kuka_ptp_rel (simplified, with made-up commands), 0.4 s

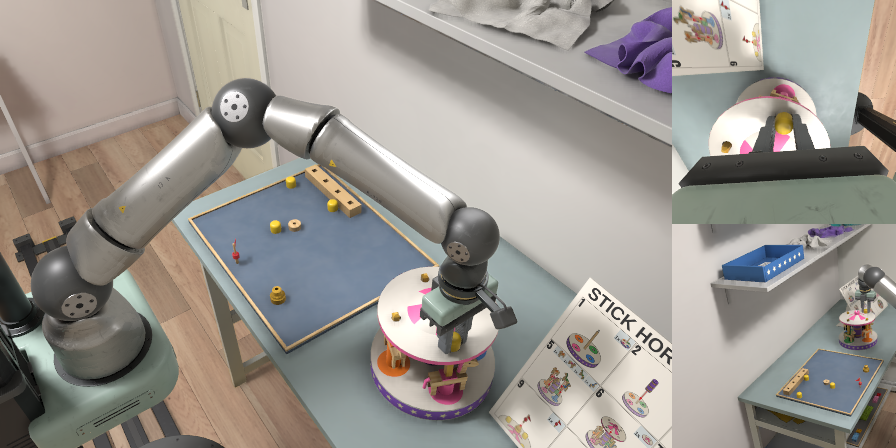R joints 5 52 -58 82 45 71 22, 503 -372 954, 0 0 -100, -100 0 0, 24. Torso joints 502. Camera 55 -749 1708, 40 63 -67, 83 -56 -3

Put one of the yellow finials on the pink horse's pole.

PTP_REL {A1 -0.06, A2 -0.03, A3 0.00, A4 0.13, A5 0.01, A6 -0.06, A7 -0.03}
GRIP(38.0)
